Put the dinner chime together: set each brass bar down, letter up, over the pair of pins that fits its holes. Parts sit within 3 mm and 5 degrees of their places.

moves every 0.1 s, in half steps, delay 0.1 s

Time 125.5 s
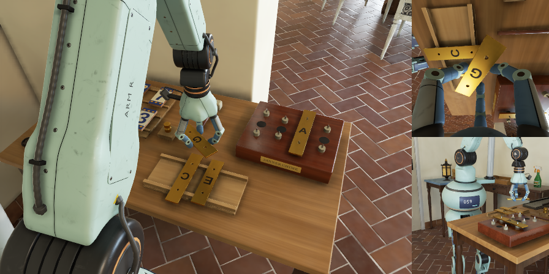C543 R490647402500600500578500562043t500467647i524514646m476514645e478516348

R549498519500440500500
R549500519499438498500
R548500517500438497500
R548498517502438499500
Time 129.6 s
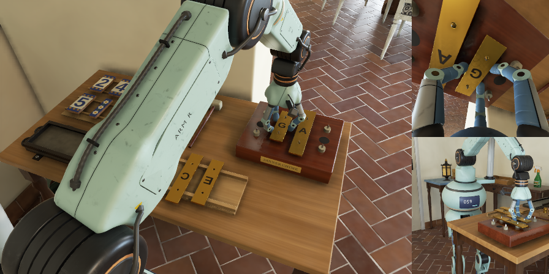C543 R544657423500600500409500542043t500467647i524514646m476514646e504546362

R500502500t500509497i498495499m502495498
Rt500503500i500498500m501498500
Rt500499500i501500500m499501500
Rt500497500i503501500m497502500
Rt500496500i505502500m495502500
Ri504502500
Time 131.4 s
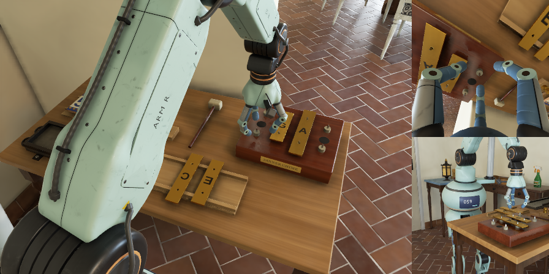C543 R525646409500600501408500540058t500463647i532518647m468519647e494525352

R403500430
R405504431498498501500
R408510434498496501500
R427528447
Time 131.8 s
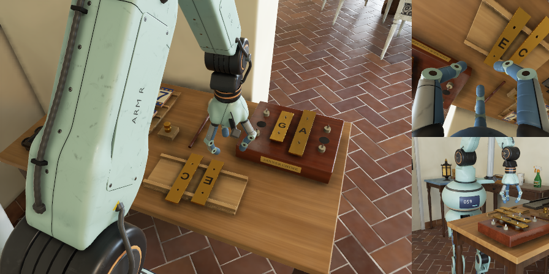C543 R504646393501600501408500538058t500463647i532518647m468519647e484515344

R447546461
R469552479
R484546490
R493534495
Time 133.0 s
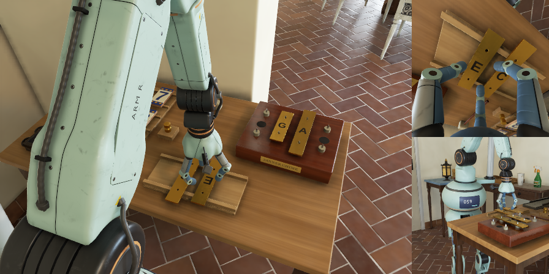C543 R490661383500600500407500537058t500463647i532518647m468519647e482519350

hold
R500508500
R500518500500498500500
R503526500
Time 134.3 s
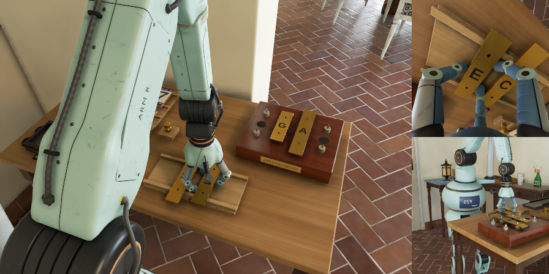C543 R491668383500600500407500536053t500465647i530518647m470517647e484523355

Rt500501500i496497500m504497500
Rt500502499i499499499m502498499
Rt500506498i495497498m506496497
Rt500510497i492495497m509494496
Rt500511497i490493497m510493496
Ri493493497m507493497
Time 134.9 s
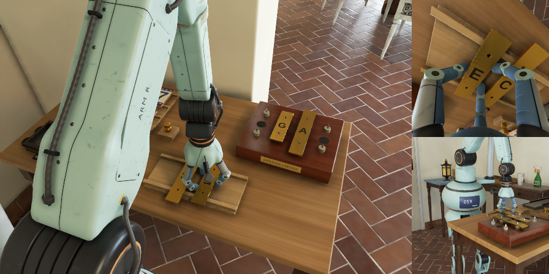C543 R491668383500600500407500536045t500468646i526516646m476515646e484523355

Rt500511497i495493498
R500500500t500510497m505493498
Ri497493498m504492498
hold
R500498500
R500488500
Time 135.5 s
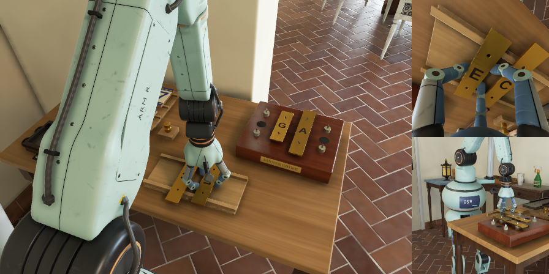C543 R491668383500600500407500536042t500468647i523515645m478515645e484523355

R504472499
R515450503500506500500i497492498m503491498
R526432507501516502500
R539434512501534502500
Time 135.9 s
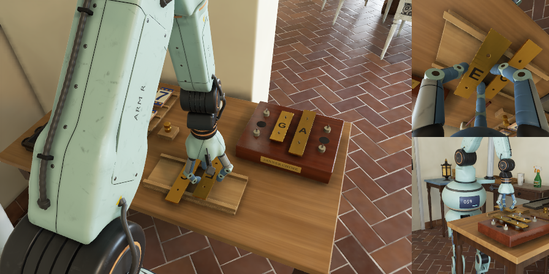C543 R493660384500600500408500539042t500467647i523515645m477514646e483519351

R547448513500550500500i498492499m503492498
R548464514497560500500
R548474514500562500500
R548482514500562500500
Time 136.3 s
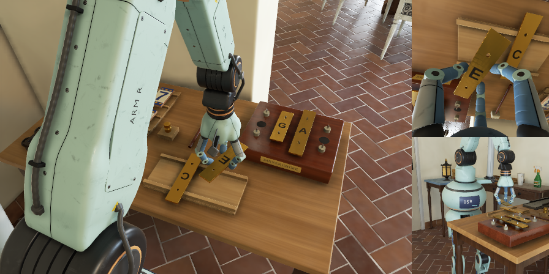C543 R503650387500600500430500571042t500467647i524514646m477514646e484514343

R550484513500564500500i498493498m502492498
R550488516500564500500
R550492516500562500500
R551494514500562500500
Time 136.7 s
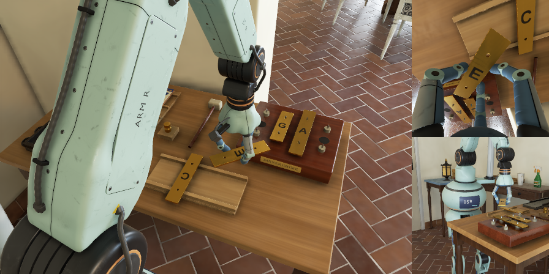C543 R514647390499600500471500596042t500467647i524514646m477514646e488516343

R551494514500562500500
R551496514502562499500
R548498514500562500500
R551498514500562500500
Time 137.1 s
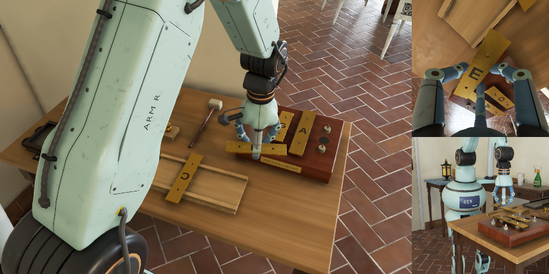C543 R525646393499600500519500598042t500467647i524514646m477514646e493519344

R551500514499562498500
R551500514499564498500
R550498516502562499500
R551498514502562499500
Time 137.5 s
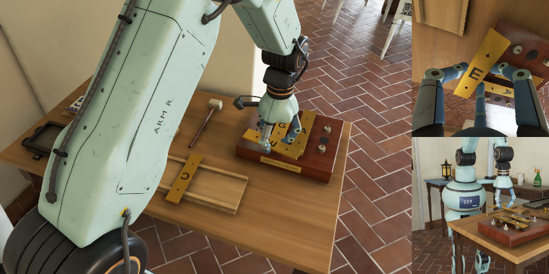C543 R536647397500600500562501578042t500467647i524514646m477514646e498523346

R550500513500562500500
R551498514500564500500
R551498514502564499500
R550498516502562499500
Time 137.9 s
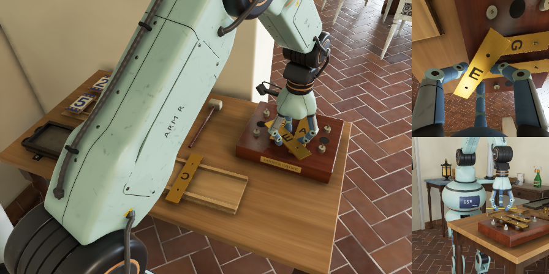C543 R547646400500600500591500541042t500467647i524514646m477514646e504528348

R550500513500562500500
R551500514500562500500
R553498516502562499500
R558498516502560499500
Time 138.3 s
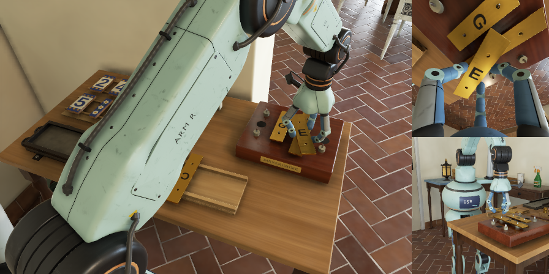C543 R559647404500600500600500495042t500467647i524514646m477514646e509535350

R564500517500558500500
R559506518500538500500
R551512514502520499500
R535516510
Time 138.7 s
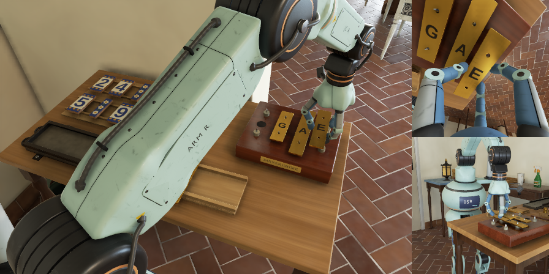C543 R572648408500600500592500460042t500467647i524514646m477514646e516545352

R518516506
R507512502
R503508500
R500504500
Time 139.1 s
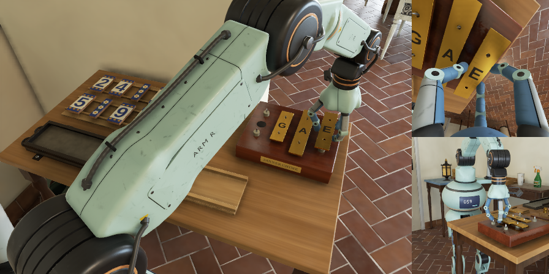C543 R575651409500600500591500459042t500467647i524514646m477514646e519551354

R500502500
hold
R500500500t500512496i499493498m501493498
hold
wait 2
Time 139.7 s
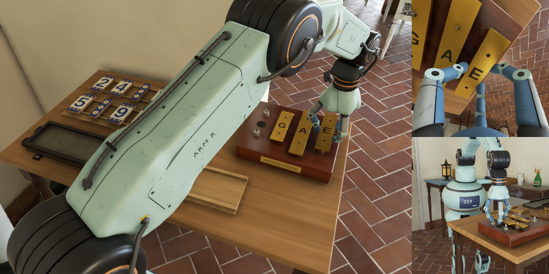C543 R575652409500600500591500459042t500467647i524514645m477514645e519552354

R499500498
R500504497
R500508497
R499508498
R499506498
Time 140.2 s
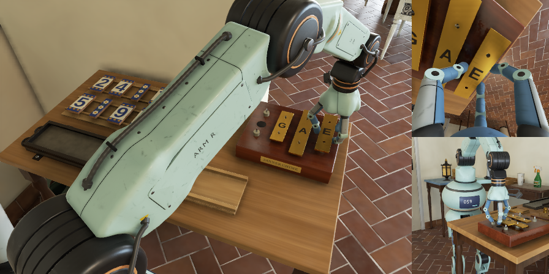C543 R575653408500600500591500459042t500467647i524514645m477514645e519552354

R499506498
R500508500
R500510500
R500510500
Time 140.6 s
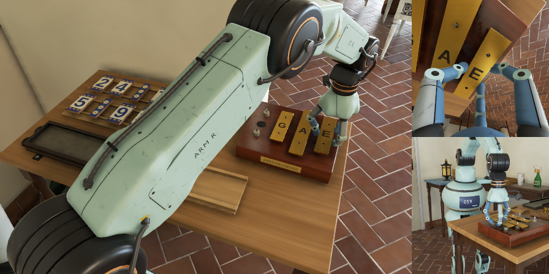C543 R575655408500600500591500459042t500467647i524514645m477514645e520553354

R500508500
R500506500
R500504500
R500504500
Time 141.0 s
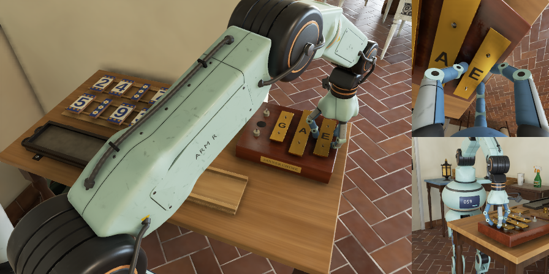C543 R575657408500600500591500459042t500467647i524514645m477514645e520554354

hold
R500498500
hold
hold
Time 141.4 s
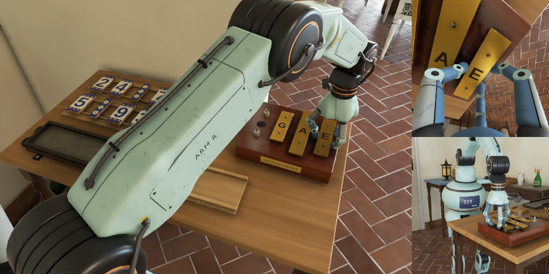C543 R575657408500600500591500459042t500467647i524514645m477514645e520554354

hold
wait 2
R500502500t500510497i498495499m502495499
Rt500504499i499497500m501497500
R499500498t500499500i501500500m499500500
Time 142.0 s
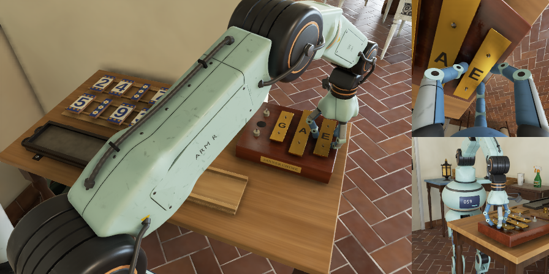C543 R575657408500600500591500459043t500467647i524514645m477514645e520554354

Rt500497500i503501500m497501500
Rt500496500i504502500m496502500
hold
Rt500499500
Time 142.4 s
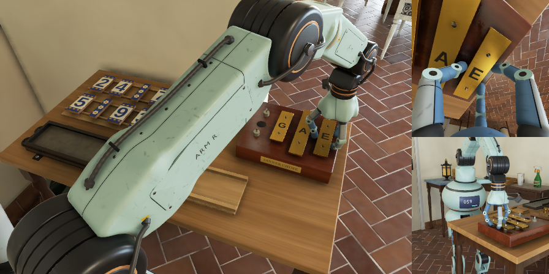C543 R575657408500600500591500459049t500463647i527516646m474516646e520554354

Ri503501500m496502500
Rt500501500i504501501m496502501
R498490501i504501501m496502501
R494478500
R478464495i501501500m498500500
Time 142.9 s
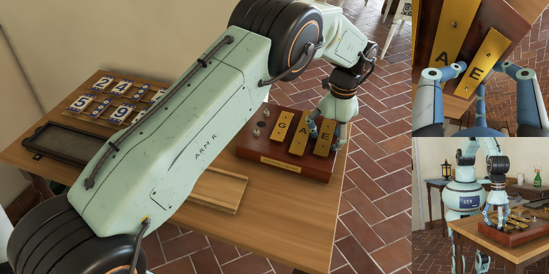C543 R575656408500600500591500459055t500463647i531517647m470518646e520553354

R454454489
R421460483m499500500
R394476479
R383490475498498501500
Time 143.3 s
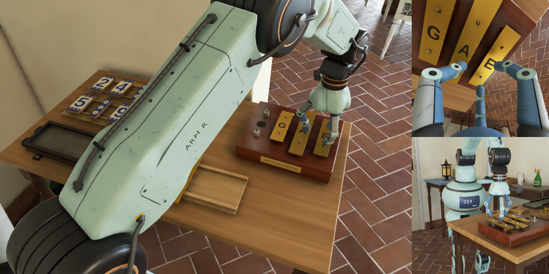C543 R565648406500600501591500459057t500463647i532518647m468518646e513540352

R379496474
R379500474500498503500
R379500474500498503500
R379500474498498501500
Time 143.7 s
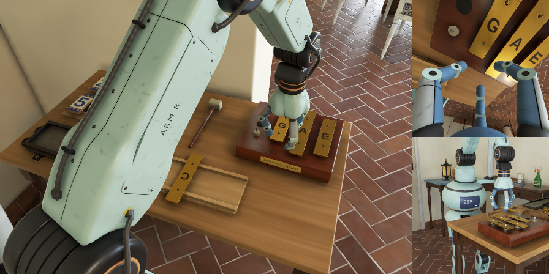C543 R539647400500600500592500460057t500463647i532518647m468518646e500526348

R377500475498498501500
R377500475500498503500
R379500474500498503500
R379500474
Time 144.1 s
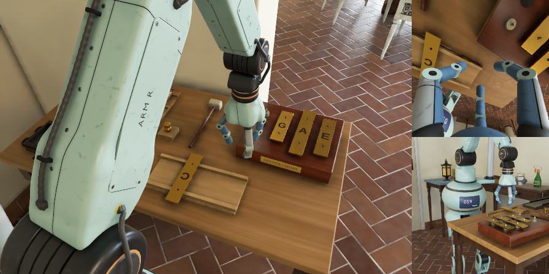C543 R512646394500600500592500461057t500463647i532518647m468518646e488517344

R383502475500496500500
R395516478
R415534483500498503500
R444548489
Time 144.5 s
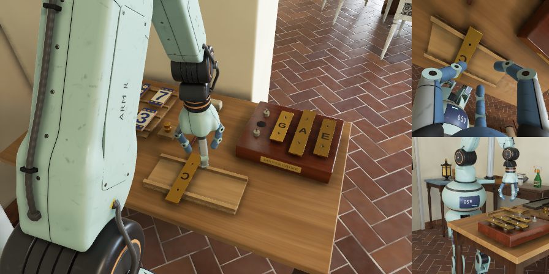C543 R487648388501600500593499463057t500463647i532518647m468518646e477512342

R469552494
R487542497
R496528498
R499516498
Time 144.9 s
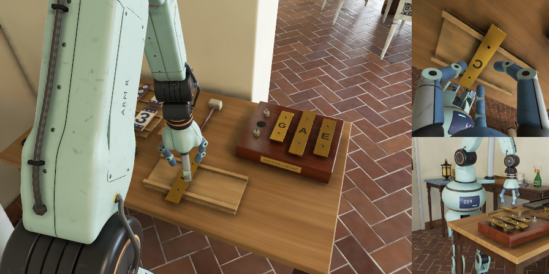C543 R479658386500600500593500464057t500463647i532518647m468518646e475516350

R500510500
R500506500
R500504500
hold
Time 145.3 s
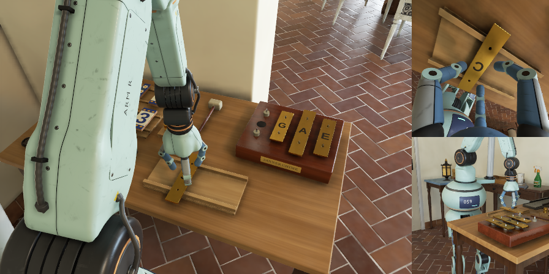C543 R479660386500600500593500464057t500463647i532518647m468518646e476518352

hold
hold
R503510500
R504520499
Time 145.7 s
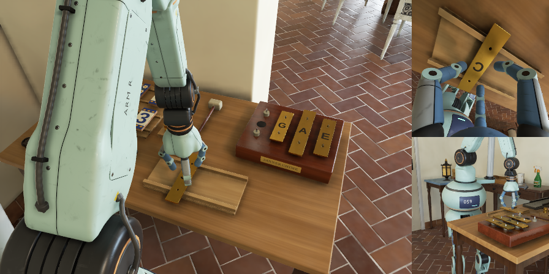C543 R479661386500600500593500464057t500463647i532518647m468518646e476518352

R504528499
R503530500
R500524500
R500514500
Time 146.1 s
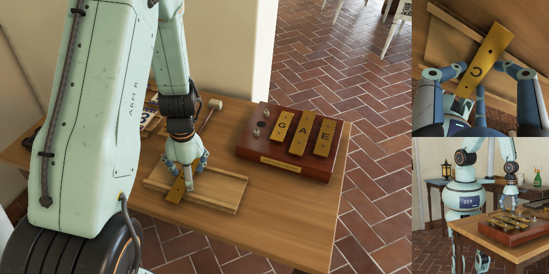C543 R479667386500600500593500463057t500463647i532518647m468518646e477522356

R500506500
hold
hold
Rt500505500i496497500m504498500
hold
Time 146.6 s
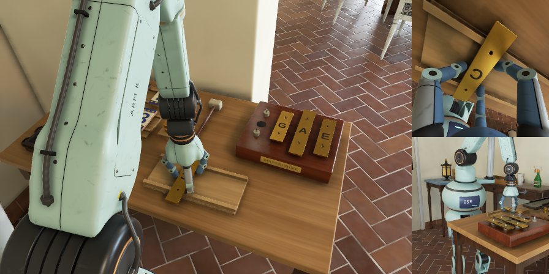C543 R479668386500600500593500464057t500463647i532518647m468518646e477523357

Rt500505500i496498500m504498500
Rt500501500i496497500m504498500
Rt500502500i498499500m501499500
Rt500505498i495496498m504497498
Rt500509497i491494497m508494497
Rt500510497i490493496m510493497
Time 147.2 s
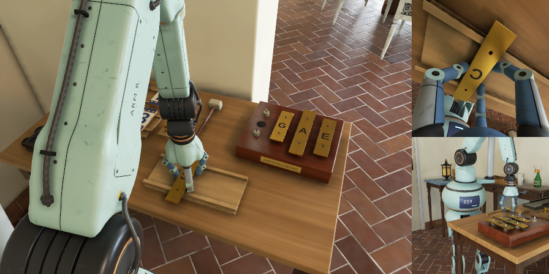C543 R479668386500600500593500463048t500467647i527516647m473516646e477523357

Rt500510497m508494497
Rt500511497m506493498
Ri496493498m504493498
Rt500510497m503493498
hold
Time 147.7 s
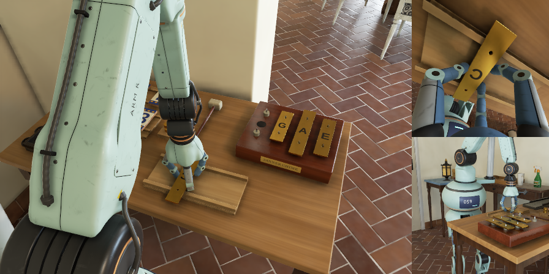C543 R479668386500600500593500464042t500468646i523515645m478515645e477523357

R500498500i497492498m503492498
R501486502
R503472503
R509452508500492500500
R517436514500482500500i493495497m506495497
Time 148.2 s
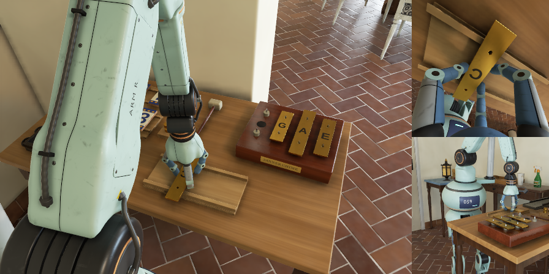C543 R480665386500600500593500464042t500468647i523515645m477515645e477521355

R524440519500464500500
R528454521500446500500
R529468522499438498500i495493498m505494498
R528476524499434498500
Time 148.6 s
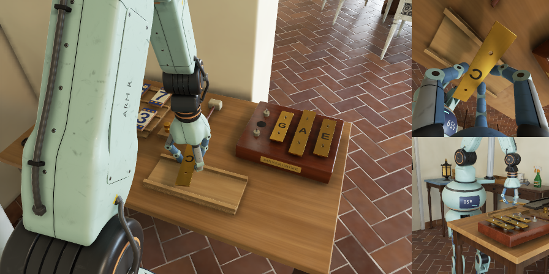C543 R484654390500600500599500489040t500468647i521516645m479515645e477515348

R529480525500434500500
R531484524500436500500
R532486526500436500500
R532488526500436500500i497493498m504494498
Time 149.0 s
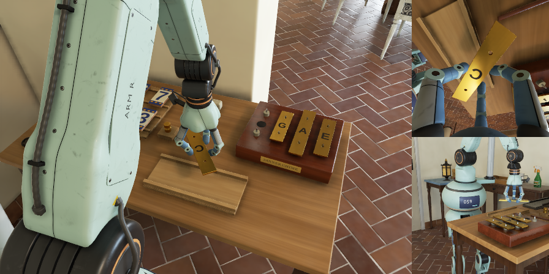C543 R491649396500600500593500537040t500468647i521515645m479515645e479515347

R533490527502436499500
R533492527500436497500
R533494527499436498500
R532496526500436500500i497492498m503493498
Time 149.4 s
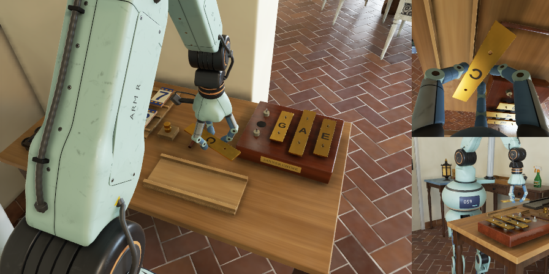C543 R498647401500600500565500576040t500468647i521515645m479515645e482517349

R533498527500436500500
R532498528502436499500i495494498m505495498
R533498527500436497500
R533498527499436498500
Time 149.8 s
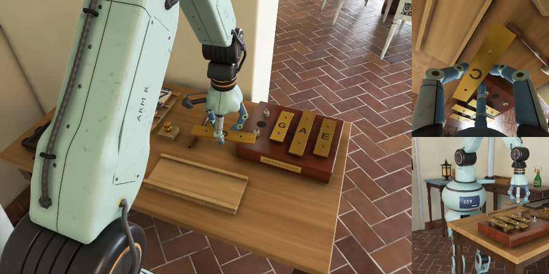C543 R505647408500600500521500598040t500468647i521515645m479515645e485521352

R532500526500436500500
R533498527500436500500
R532498526499436498500
R532498526500436497500
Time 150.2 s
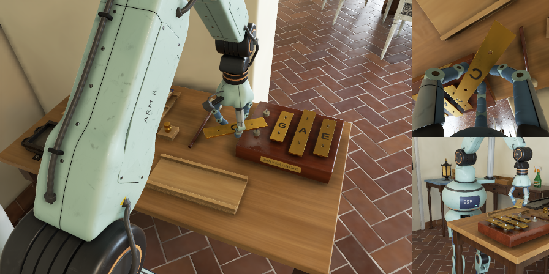C543 R512647414499600500473500596040t500468647i521515645m480515645e488525355

R533498527502436499500i495494497m503494498
R533498527500436500500
R536500530500436500500
R537500532500440500500
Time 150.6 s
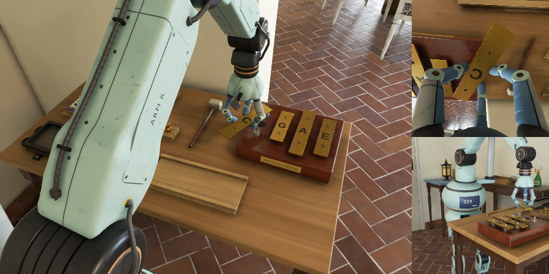C543 R519647420500600500431500572039t500468647i520515645m480515645e491530358

R541504533499454498500
R540510532500472497500
R528516524502486499500
R515516511
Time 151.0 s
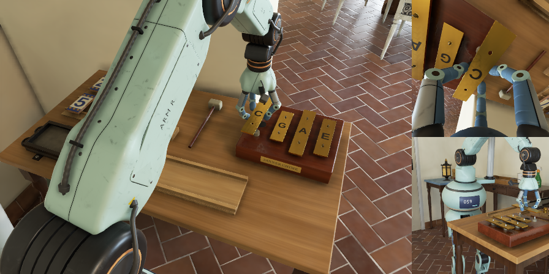C543 R528648427500600500410500544039t500468647i520515645m480515645e496538362

R507512505i497494498m503493498
R503508503
R501504502
R500502500
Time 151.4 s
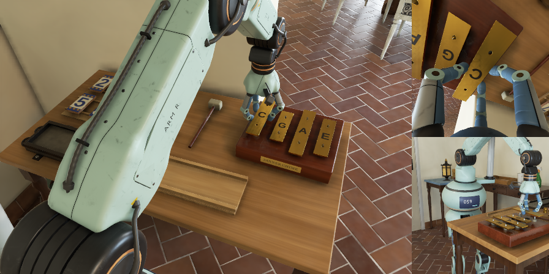C543 R530651429500600500409500542039t500468647i520515645m479515645e497541364

hold
hold
hold
R500500500
R501504502500498500500
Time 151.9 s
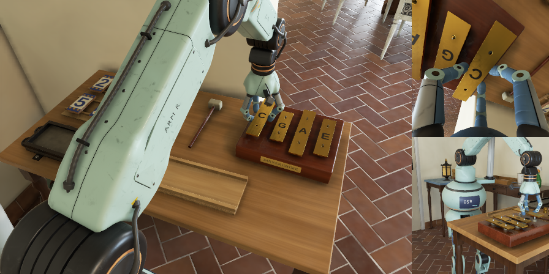C543 R530652429500600500409500542039t500468647i520515645m479515645e497542364

R503506500
R502504499i497493498
R500506500
R500508500
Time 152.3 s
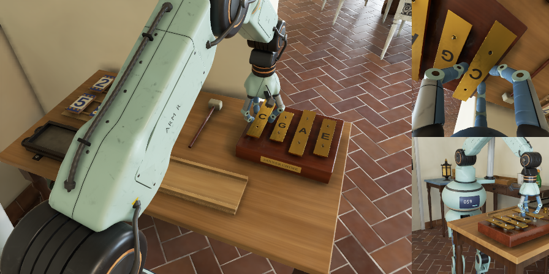C543 R530653429500600500409500542039t500468647i520515645m479515645e498542364

R500510500
R500510500
R500508500
R500506500
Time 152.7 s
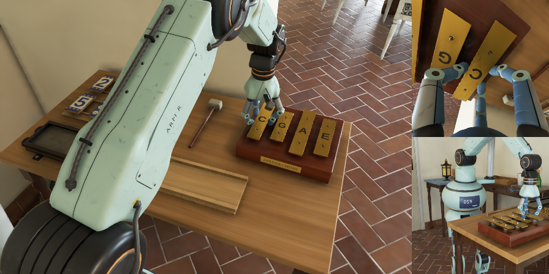C543 R530656429500600500409500542039t500468647i520515645m479515645e498544365

R500506500
R500504500
R500502500i498492498
hold
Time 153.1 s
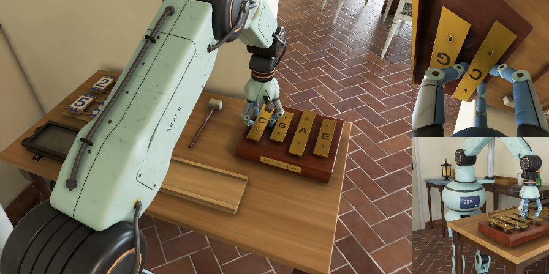C543 R530657429500600500409500542039t500468647i520515645m479515645e498544365

hold
R500498500
hold
Ri496495498m504495498
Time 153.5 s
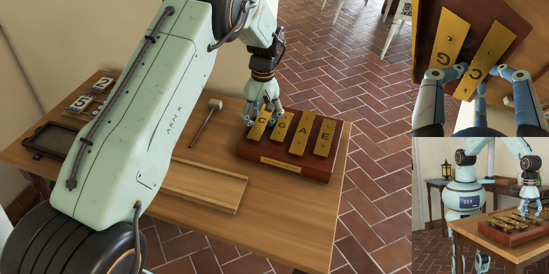C543 R530657429500600500409500542039t500467647i520515645m479515645e498544365

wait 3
R500502500t500506499i498496499m502496499
Rt500501500i500499500m500499500
R500500500t500498500i502501500m498501500
Rt500496500i503502500m497502500
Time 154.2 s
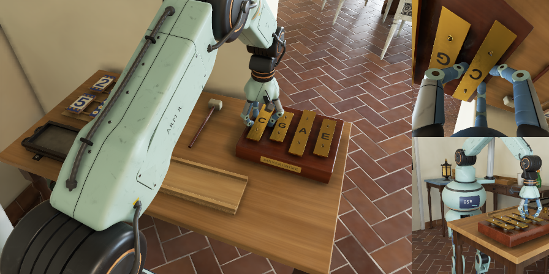C543 R530657429500600500409500542040t500467647i520515645m479515645e498545365

Rt500495499i508504500m493503500
Rt500495500i510503501m491503501
Rt500499500
Rt500501500i505500501m495501501
